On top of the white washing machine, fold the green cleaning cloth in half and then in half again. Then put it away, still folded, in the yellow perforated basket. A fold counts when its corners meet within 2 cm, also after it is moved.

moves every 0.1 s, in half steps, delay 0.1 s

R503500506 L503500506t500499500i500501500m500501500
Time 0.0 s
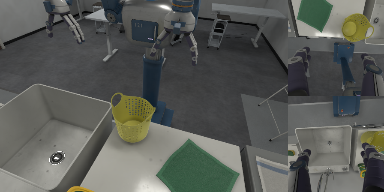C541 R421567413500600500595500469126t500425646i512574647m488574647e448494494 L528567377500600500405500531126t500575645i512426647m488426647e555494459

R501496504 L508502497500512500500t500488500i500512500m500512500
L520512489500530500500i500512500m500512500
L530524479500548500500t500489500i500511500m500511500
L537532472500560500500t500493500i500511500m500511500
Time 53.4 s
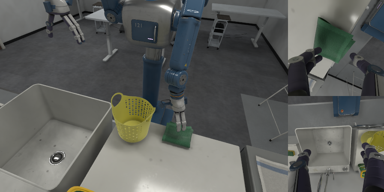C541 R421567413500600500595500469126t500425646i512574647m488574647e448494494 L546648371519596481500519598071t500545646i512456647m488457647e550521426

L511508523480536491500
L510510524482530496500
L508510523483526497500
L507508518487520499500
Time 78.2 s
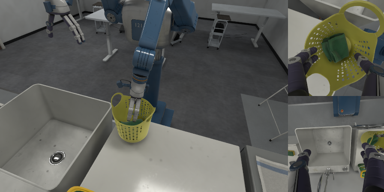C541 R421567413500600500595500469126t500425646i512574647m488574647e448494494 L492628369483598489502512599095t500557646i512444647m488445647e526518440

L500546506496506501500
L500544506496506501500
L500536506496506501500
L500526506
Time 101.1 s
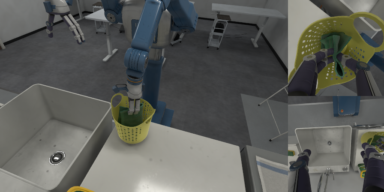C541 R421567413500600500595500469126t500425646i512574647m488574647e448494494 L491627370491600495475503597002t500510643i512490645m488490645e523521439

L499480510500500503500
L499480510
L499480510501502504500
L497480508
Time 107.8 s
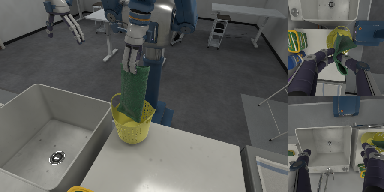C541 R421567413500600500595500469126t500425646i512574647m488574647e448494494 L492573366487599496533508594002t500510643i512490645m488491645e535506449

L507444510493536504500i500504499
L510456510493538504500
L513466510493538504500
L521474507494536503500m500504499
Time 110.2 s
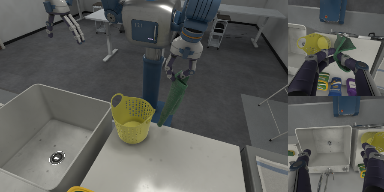C541 R421567413500600500595500469126t500425646i512574647m488574647e448494494 L531582367491599512597511476000t500509644i512491646m488493646e559504441

L503554506500506500500
L503548506501504499500
L503542506499504499500
L501536504499504499500
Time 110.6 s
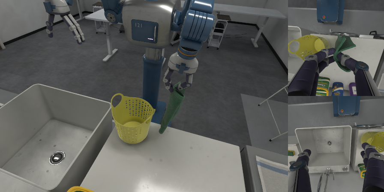C541 R421567413500600500595500469126t500425646i512574647m488574647e448494494 L531595367493599513595511472000t500509644i512491646m488493646e558507438

L501530504500504500500
L503524506
L503518506499502499500
L501510504
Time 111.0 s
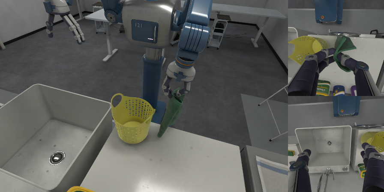C541 R421567413500600500595500469126t500425646i512574647m488574647e448494494 L531602367494599513595510469000t500509644i512491646m488493646e558509436

hold
hold
hold
hold
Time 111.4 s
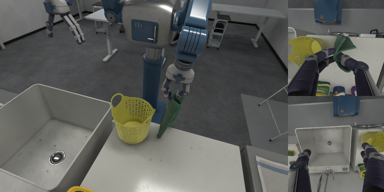C541 R421567413500600500595500469126t500425646i512574647m488574647e448494494 L531603367494599513594509469000t500509644i512491646m488493646e557509435

hold
hold
hold
hold
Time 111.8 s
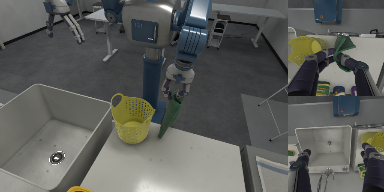C541 R421567413500600500595500469126t500425646i512574647m488574647e448494494 L531603367494599513594509469000t500509644i512491646m488493646e557509435

hold
L504498504
hold
hold
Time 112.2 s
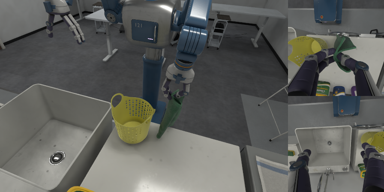C541 R421567413500600500595500469126t500425646i512574647m488574647e448494494 L531603367494599513594509469000t500509644i512491646m488493646e557509435

hold
hold
hold
hold
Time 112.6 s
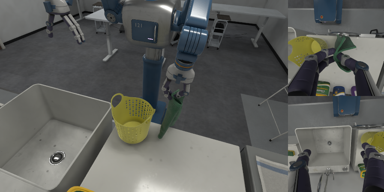C541 R421567413500600500595500469126t500425646i512574647m488574647e448494494 L532603367494599513594509469000t500509644i512491646m488493646e557509435

hold
hold
hold
hold
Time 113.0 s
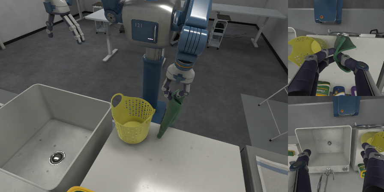C541 R421567413500600500595500469126t500425646i512574647m488574647e448494494 L532603367494599513594509469000t500509644i512491646m488493646e557509435

hold
hold
hold
hold
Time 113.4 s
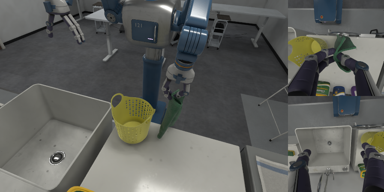C541 R421567413500600500595500469126t500425646i512574647m488574647e448494494 L532603367494599513594509469000t500509644i512491646m488493646e557509435

hold
hold
L510504501500500503500
L518514499500500506500
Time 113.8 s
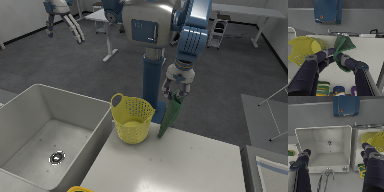C541 R421567413500600500595500469126t500425646i512574647m488574647e448494494 L532603367494599513594509469000t500509644i512491646m488493646e557509435

L528520497500500508500
L537522494499498510500
L544522493499498510500
L548522492500500508500
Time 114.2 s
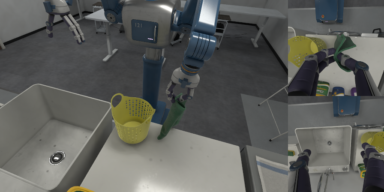C541 R421567412500600500595500469126t500425646i512574647m488574647e448494494 L536607365489599513594515469000t500509644i512491646m488493646e564511433

L550522490500500508500
L550524490500498508500
L550526490500498506500
L548528492499500504500
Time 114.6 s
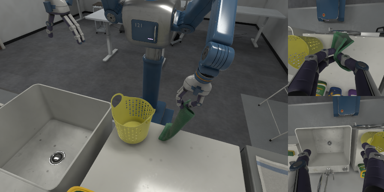C541 R421567413500600500595500469126t500425646i512574647m488574647e448494494 L545613363482597513593522469000t500509644i512491646m488493646e574515430

L547530493499500504500
L547530493500498503500
L545530494501498501500
L545532494
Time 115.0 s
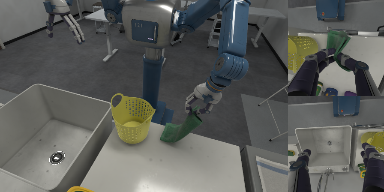C541 R421567413500600500595500469126t500425646i512574647m488574647e448494494 L554619360478597513592525469000t500509644i512491646m488493646e582521427

L544532493
L542532494
L542534494
L541534496
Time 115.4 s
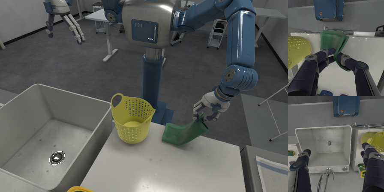C541 R421567412500600500595500469126t500425646i512574647m488574647e448494494 L563626357477596514592526470000t500509644i512491646m488492646e586527424

L538532496499500496500
L534528497497500494500
L530526499497500494500
L525522500497498494500
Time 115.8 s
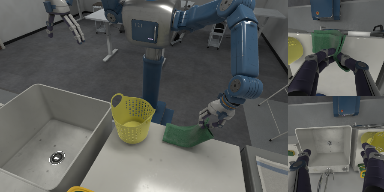C541 R421567412500600500595500469126t500425646i512574647m488574647e448494494 L570634355479597513592524469000t500509644i512491646m488492646e588533421

L521518501497498494500
L520514503
hold
L508500506500498497500
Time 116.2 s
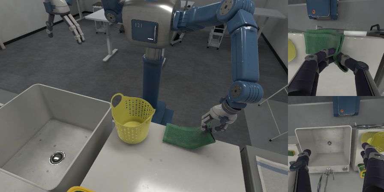C541 R421567413500600500595500469126t500425646i512574647m488574647e448494494 L574639354482598511593521469000t500509644i512491646m488493646e588536420

hold
hold
hold
hold
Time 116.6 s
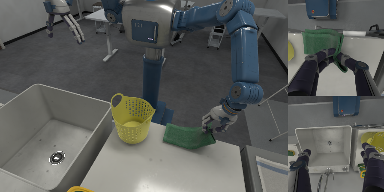C541 R421567413500600500595500469126t500425646i512574647m488574647e448494494 L574639354483598511593520469000t500509644i512491646m488493646e588536420

L494494511499500499500
L482492516499500496500
L472492520497500492500
L465492521497500492500
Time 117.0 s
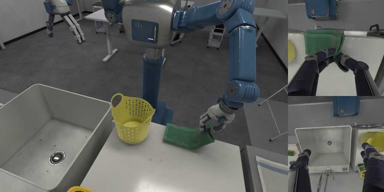C541 R421567412500600500595500469126t500425646i512574647m488574647e448494494 L572639355483598511593519469000t500509644i512491646m488493646e587535420

L460494523496498490500
L456498521497498489500
L455500523497500489500
L453504524497500489500
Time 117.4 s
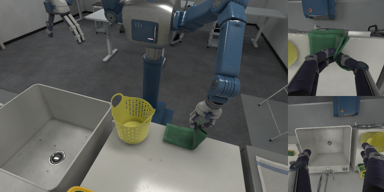C541 R421567413500600500595500469126t500425646i512574647m488574647e448494494 L562638358492599508594510469000t500509644i512491646m488493646e581529421

L458508523496500487500t500493497
L459514521494500489500
L462518518496500490500
L467520518497500492500
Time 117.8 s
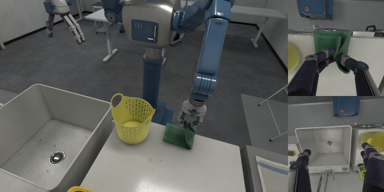C541 R421567413500600500595500469126t500425646i512574647m488574647e448494494 L552641362500600505595502468000t500509645i512492646m488493646e569526421

L472522517497500492500
L477522514497500494500
L483520511499498496500
L487518510
